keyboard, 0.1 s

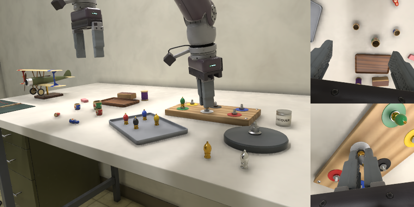R 134 141 643, 10 98 14, -26 -11 96, 12. L -197 -1 738, 0 100 0, -71 0 71, 94. Camera 188, -1 21 98, 100 4 0

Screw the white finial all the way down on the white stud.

R> i1 e13 j2 x12
